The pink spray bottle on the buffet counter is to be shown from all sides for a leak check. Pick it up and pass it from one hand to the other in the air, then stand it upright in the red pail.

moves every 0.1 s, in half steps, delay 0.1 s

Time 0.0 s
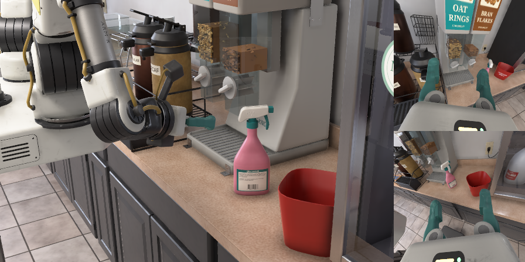C522 R496577469551532580585497447072e446494464 L423550659599509513512515402072e390493597

hold
L509508493
L522520480
L540534466
L557548456500498500500
L566558448498498500500
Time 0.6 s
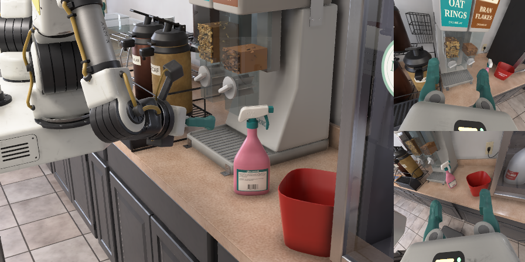C522 R496577469551532580585497447072e446494464 L431557653599509514512515402072e392492597

L568560445
R500498500 L566560444
L566560444500498502500
L557552452498498502500e550516519
L542538464e586522507
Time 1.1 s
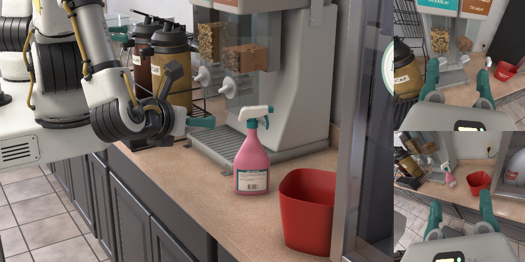C522 R496577469551533580585497447072e446494464 L448573639598509515514514402072e400495602

L533530473e607526495
L533526475e600530488
L535528473e590534483
L546540462500498500500e597546476
L559552450498496500500e602556468
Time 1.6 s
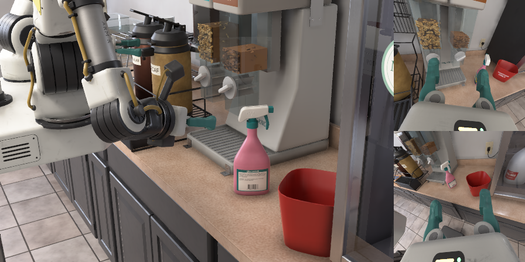C522 R496577469551533579585497447072e446494464 L458582631598510515513513402072e426504599

L566558444e592558465
L568562443496496498500e580558460
L566562444496494500500e570558449
L566562444496492500500e565558432
L566560444494492499500e558558423
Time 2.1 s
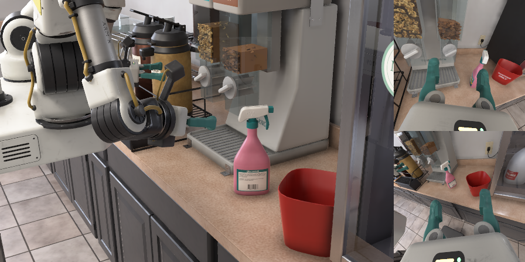C522 R497577469551533579585497447072e446494464 L477598617598510518517511402072e447520586

L566560444494492499500e547556418
L566560442494492499500e535556415
L566560444494490499500e525554412
L566560444494490501500e515554409
L566562444492490501500e507556410
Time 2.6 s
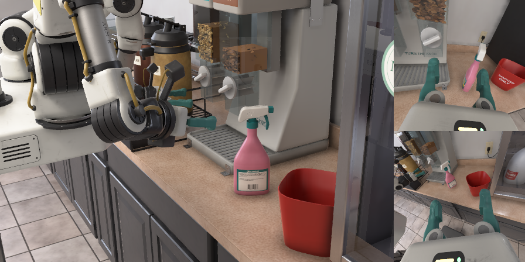C522 R497577469551533580585497447072e446494464 L493612604597510524523507403072e455532569

L564562444492490499500e499558413
L564560446492490499500e492562421
L562558448494492501500e485558426
L557554452494492501500e486550444
L544542460494492501500e488540463
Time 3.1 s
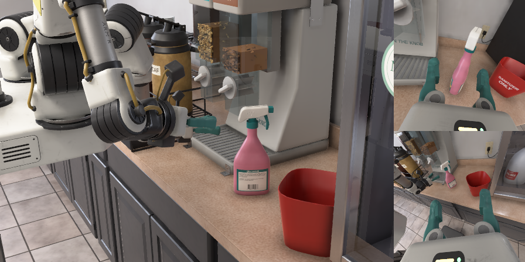C522 R497577469551533580585497447072e446494464 L512630589595511531531502405072e454551544

L531528473e491528473
L515514487496498502500e492516483
Le498504496
hold
hold
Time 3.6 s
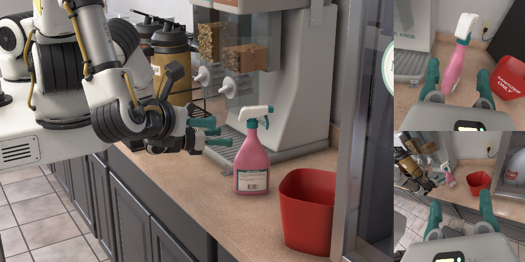C522 R496577469551532580585497447072e446494464 L517634585594512532533500405072e453555541

hold
L498500500
L496498502
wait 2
L502498502
L515500508
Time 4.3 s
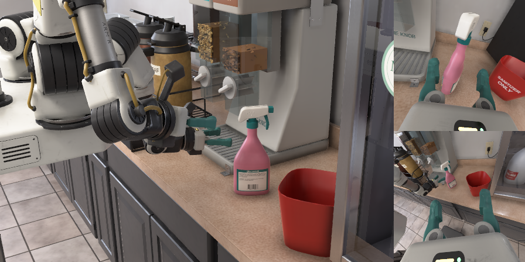C522 R497577469551532580585497447072e446494464 L517634585594513532533500405072e453555541

L533504513500500498500
L549506517
L558506520e503532510
L556506520e499532506
L547504515
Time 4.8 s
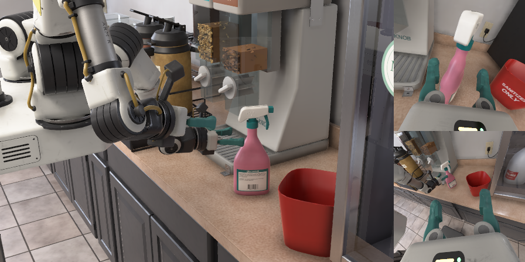C522 R497577469551533580585497447072e446493464 L529635589594512532533500405072e454562544

L537502514
L529502511
L525502511
L521500510e501516508
L512498505e498514498
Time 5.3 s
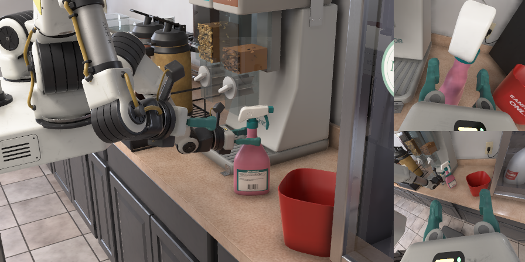C522 R497577469551533580585497447072e446493464 L538637592594512533533500406072e455566549

Le498508496
hold
L496498502500500500460
L496500502500500500460
L498498502500500500460
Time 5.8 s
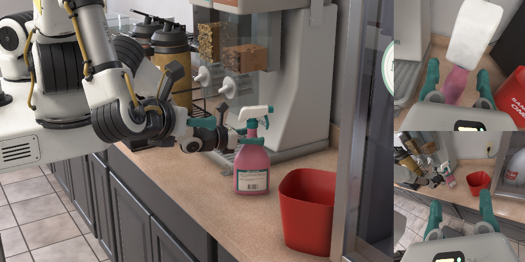C522 R497577469551532580585497447072e446493464 L539637593594512532533500405072e454567548

hold
hold
L496498500500500500460
L496498500500500500468
hold
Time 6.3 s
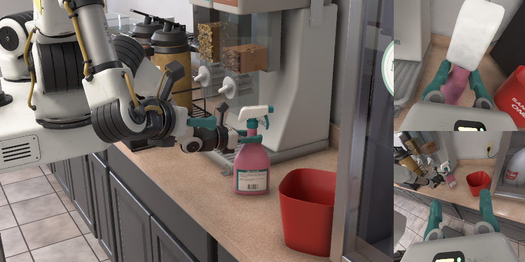C522 R497577469551532580585497447072e446493464 L539637592594512532533500405032e454567548

hold
hold
hold
hold
R500498522494494499486 L492478499
R504498543490490501500 L489454493498502498500
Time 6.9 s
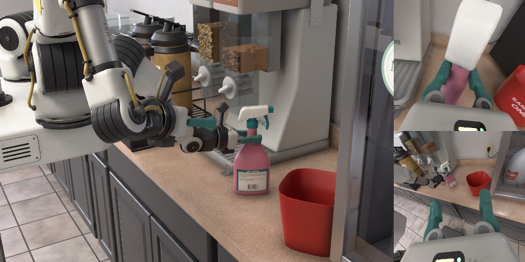C522 R497577469551533580585497447072e446493465 L539637592594512532533501405029e454565547

R505496565484484502500 L486432484500512498500
R506496579480480502500 L478426478500522496500
R509496587476476502500 L475438473500530496500
R511496592476476504500 L475458473500534498500
R513496594476476504500 L476470475502536498500
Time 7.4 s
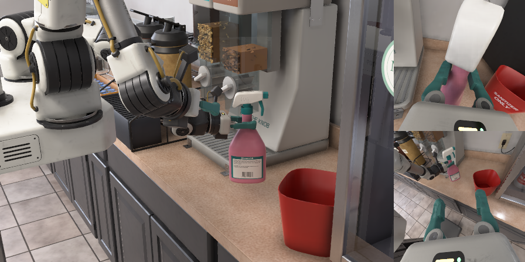C522 R500577489536548580593491464058e444488480 L534623587598512516516499401029e453554542

R513496592476476502500 L479474474502538498500
R513496594476474502500 L477472473500538498500e503494508
R511496592476476502500 L475472473500538498500
R513494590476476502500 L475472473500538496500
R513494590476476502500 L475472473500538496500
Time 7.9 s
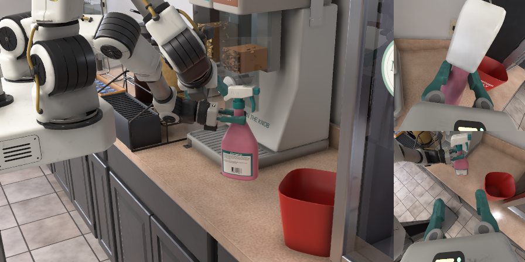C522 R504576513517566573599488488058e440487492 L528618580598513483483499401029e453552542

R513496592476476502500 L473474473500538498500
R513494592476476502500 L473474473502538498500
R515494592476476502500 L472472475500538498500
R515494592476476502500 L472472475500538498500
R515494592476476502500 L472474475500538498500
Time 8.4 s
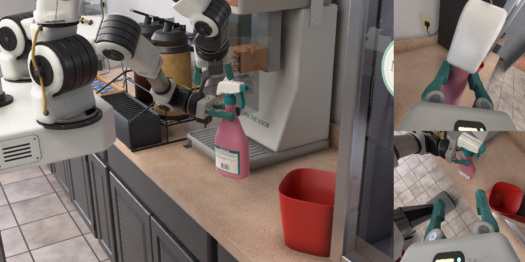C522 R508576537500581558599491513058e448488491 L522612573587513452451498413029e454554543

R515494590478476502500 L473474473500538498500
R514494584480478502500 L474474475500534496500
R512494576480480502500e561522536 L474476479500532496500
R510494563482484500500e539518556 L478480484498526498500
R505496549486488499500e518514556 L481482488498520498500e505498513
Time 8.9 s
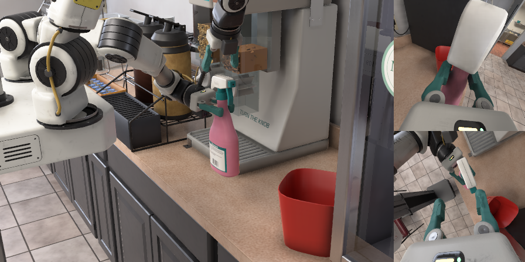C522 R513575559487591540594499534058e463493497 L516607567568513428428499431029e454555545

R501498528e508510537 L487486493500512496500e505496513
R497498510498498498500 L492490497500506498500
hold
hold
R498498498500500500500
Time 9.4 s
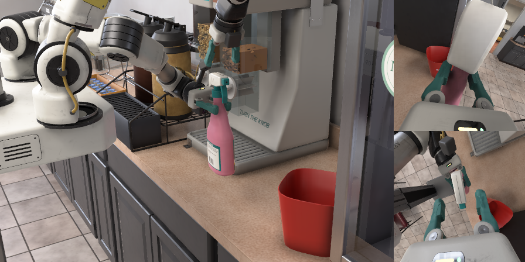C522 R513575564486593535592500538058e464494501 L514606566563512423423499437029e455555546

hold
R496504504500502500500
R491516511500506500500
R488530517498508500500e506506521
R488542521498508498500e507508531
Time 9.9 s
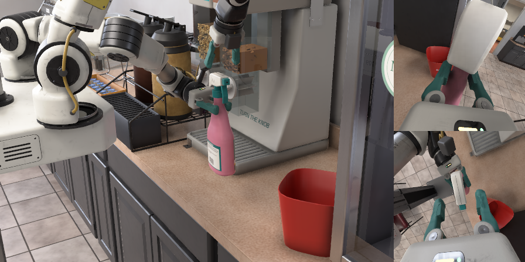C522 R513578565486593535593500536058e464495503 L514606566563512423423499437029e455555546

R490544523498508498500e509512531
R490538519e511512525
R493532513e510512523
R493528509e508510519
R493522505e507510515
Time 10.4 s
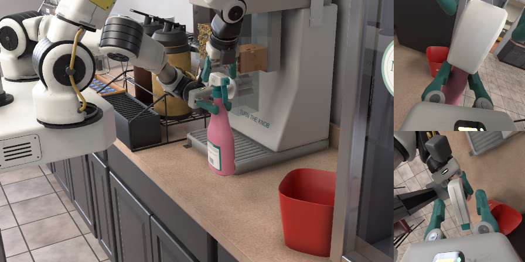C522 R511588570488593534595500532058e466498510 L514606566563512423423499437029e455555546

R494510503
hold
hold
R496496500500500500460
R496498500500500500460
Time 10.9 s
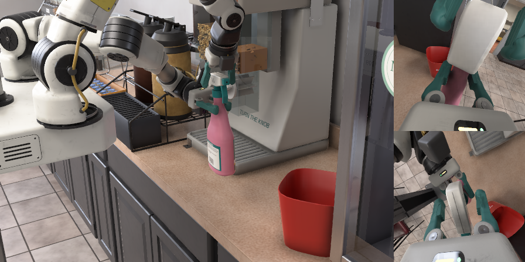C522 R511591571488593534595500532058e467498510 L514606566563512423423499437029e455555546

R498498500500500500460
hold
R496498500500500500460
R498496500500500498490 L496496500500500498500
R496496500500500498490
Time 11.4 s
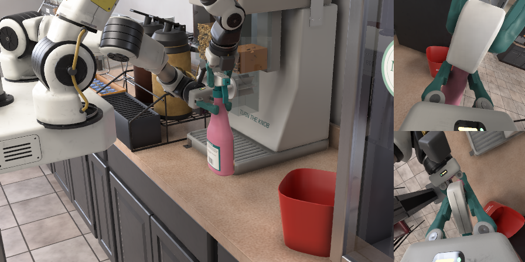C522 R511591571488593534595500532023e467498510 L514606566563512423423499437028e455555546

R496498500500500500490
hold
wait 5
R494494499
hold
L496496500
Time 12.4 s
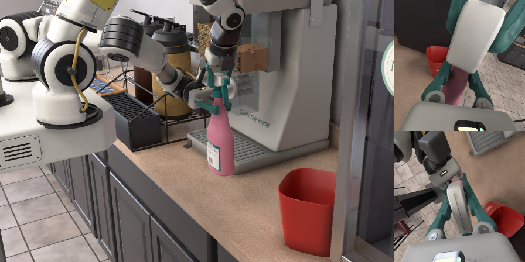C522 R511591571488593534595500532023e466498510 L514606566563512423423499437028e455555546

R494494499500500500500
hold
R496496500 L496498500500500500520
L498500500
hold
hold
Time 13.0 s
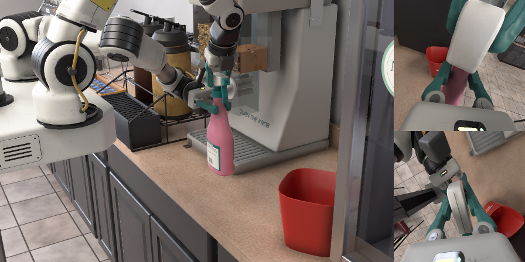C522 R511591571489593534595500532023e466498510 L514606566563511423423499437028e455555546

hold
hold
hold
L489500507e505498511
Re502500502 L480502520e508492523
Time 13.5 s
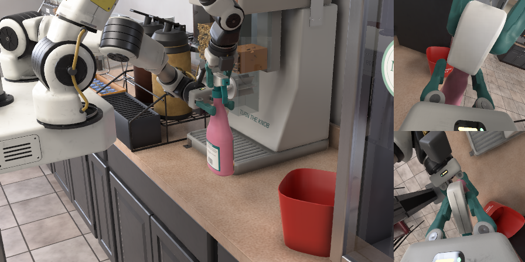C522 R511591571488593535595500532023e467498510 L514606566563511423423499437049e455554546

L466504537e512482539
L455502552e517466568
R500490496500504500500 L450498557e515454586
R509486491500510500500 L450496559500502500524e509456587
R518482486500516498500e492496501 L457498550502502500500e503472571
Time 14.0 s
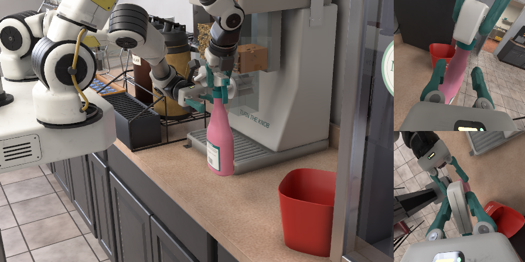C522 R511590570489593535595500530023e466498510 L505607577563511423423499436049e458546563

R524480478500522498500e487494505 L468498537e500482554
R531472471500528498500e490494501 L480498520e499490534
R539470468500532498500e494496495 L489496507
R546470466500534498500
R544472464500536498500
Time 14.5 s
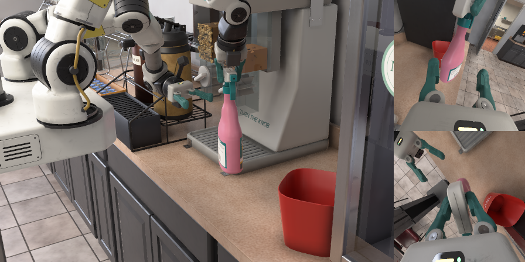C522 R520586564498593536600500507023e464496509 L499607584563512423423499437072e458543570

R544472464500538498500
R546472466500538498500
R544472466500536500500
R544474466500536498500
R544476464500538498500
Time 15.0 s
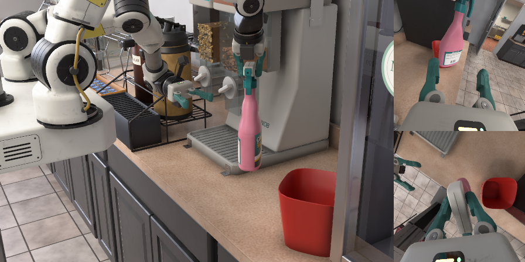C522 R533580555509593535596500473023e463496508 L499607584563512423422499437072e458543570

R544482464500536498500e507506509
R544488464500536498500e511508515
R542490466500536498500e511510515
R542490466500536498500e512512517
R542492466500538498500e514516524
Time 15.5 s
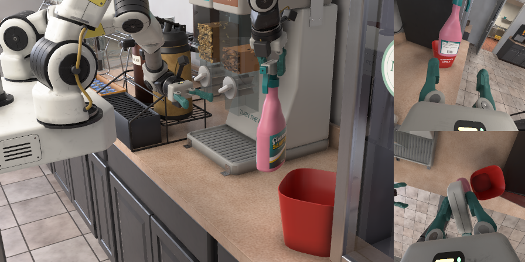C522 R546577546521593531582500442023e465497511 L499607584563512423422499437072e458543570

R544492466500538498500e515516526 L496498500
R542492464500536498500e518518524
R542492464498536498500e520520518
R542492466498538498500e522524518
R542490466500536498500e522526524
